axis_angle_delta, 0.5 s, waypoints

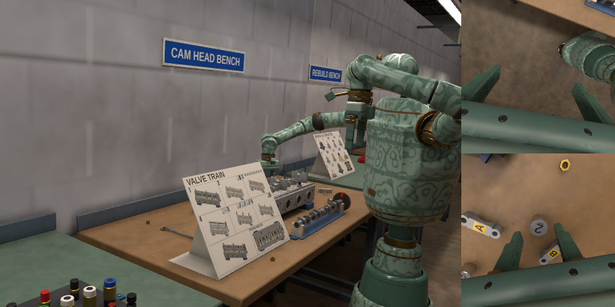R 455 -481 59, 0 0 -100, 96 27 0, 48. L 424 364 388, 0 0 -100, -64 -77 0, 110. Base. Camera 980 1487 534, -17 -97 -16, -99 16 6

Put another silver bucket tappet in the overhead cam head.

right position: 0.0 -0.1 -2.9; rotation: -0.36 -0.87 -0.33 0.1
left position: 0.0 0.0 0.0
base: 0.0 0.0 0.0
